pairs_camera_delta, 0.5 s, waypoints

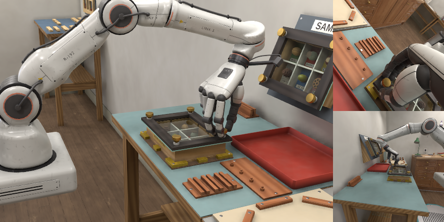R 172 52 1248, -2 94 35, -70 24 -67, 31, tips 21 41 176, 34 93 178, 9 94 178, -14 59 85, -31 57 78. Base. Camera 555, 1 -94 -33

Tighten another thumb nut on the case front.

position x=-3 y=-2 z=+0 rotation rx=-0.3 ry=-54.6 rz=-19.8 grip=+1 thumb thumb_x=+1 thumb_y=-1 thumb_z=+0 index index_x=+0 index_y=+0 index_z=+0 middle middle_x=+0 middle_y=-1 middle_z=+0 ring ring_x=+0 ring_y=-1 ring_z=+7 little little_x=+0 little_y=-1 little_z=+7 | base forward=+0 left=+0 turn_left=+0.0
